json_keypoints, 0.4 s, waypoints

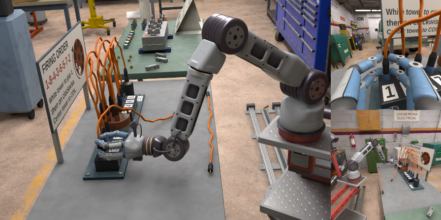R 886 -470 106, 37 -93 -3, -93 -37 -2, 10, tips 19 -14 146, 18 12 146, -18 15 147, -18 -15 146. Base. Camera 1684 408 773, -72 -54 -43, -57 82 -8
{"arm": {"points": [841.3, -359.0, 109.1, 899.7, -464.9, 106.2, 871.6, -476.0, 105.5], "thumb": [18.6, -13.8, 145.8], "index": [18.4, 12.3, 145.5], "middle": [-18.4, 15.3, 146.5], "ring": [-18.4, -15.3, 146.2]}, "base": [0.0, 0.0, 0.000]}

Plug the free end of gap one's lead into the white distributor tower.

{"arm": {"points": [776.6, -307.6, 122.3, 816.6, -423.0, 124.0, 774.9, -428.9, 107.6], "thumb": [18.6, -20.3, 146.5], "index": [18.4, 20.8, 146.1], "middle": [-18.4, 20.2, 146.6], "ring": [-18.4, -20.7, 146.2]}, "base": [-0.1, -0.1, 0.000]}
